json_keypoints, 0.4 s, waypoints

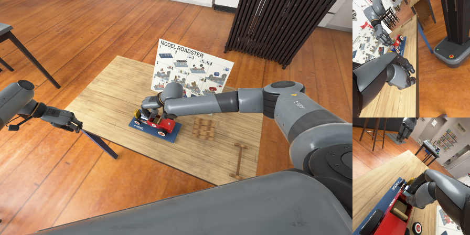R 554 21 99, 3 8 -100, 52 85 8, 6, tips 17 35 123, 25 58 124, 6 57 125, -14 42 56. L 548 387 104, -1 1 -100, 17 98 0, 11, tips 17 -41 123, 25 -68 125, 6 -68 125, -14 -43 56. Base. Head -13 58. Camera 118 -15 736, 52 -12 -85, -22 -98 0
{"right": {"points": [550.0, 11.3, 218.2, 547.1, 9.7, 97.5, 560.5, 31.6, 99.7], "thumb": [16.6, 35.4, 123.1], "index": [24.5, 58.2, 124.4], "middle": [5.6, 57.1, 124.6], "ring": [-13.5, 42.3, 56.4]}, "left": {"points": [548.9, 386.7, 223.7, 550.9, 402.5, 103.8, 545.5, 372.2, 103.7], "thumb": [16.9, -40.9, 122.6], "index": [25.4, -68.0, 124.5], "middle": [5.6, -68.2, 124.9], "ring": [-13.5, -42.6, 56.3]}, "base": [0.0, 0.0, 0.000], "head": [-0.219, 1.007]}

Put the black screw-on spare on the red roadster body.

{"right": {"points": [550.1, 11.3, 219.0, 545.7, 7.2, 98.1, 562.2, 34.2, 100.8], "thumb": [16.6, 32.5, 123.3], "index": [24.4, 60.9, 124.4], "middle": [5.6, 61.6, 124.6], "ring": [-13.5, 40.1, 65.0]}, "left": {"points": [548.5, 386.7, 223.7, 550.4, 402.4, 103.8, 545.1, 372.3, 103.7], "thumb": [16.8, -40.8, 122.6], "index": [25.7, -67.3, 125.0], "ring": [-13.4, -42.2, 56.3]}, "head": [-0.216, 1.006]}
